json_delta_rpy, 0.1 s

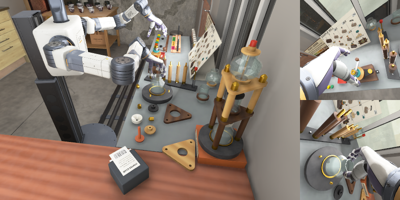R 555 -86 140, 11 -33 -94, 95 30 0, 44, tips 16 16 125, 24 75 125, 6 75 125, -10 42 56, -22 42 51. L 583 227 283, 0 0 -100, -100 0 0, 96, tips 15 12 123, 23 -106 124, 6 -106 125, -10 -40 66, -21 -39 60. Base. Camera 425 -1056 710, 7 79 -61, 100 -9 0

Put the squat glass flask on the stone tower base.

{"right": {"position": {"x": 0.1, "y": 0.4, "z": -2.6}, "grip": 0.30}}
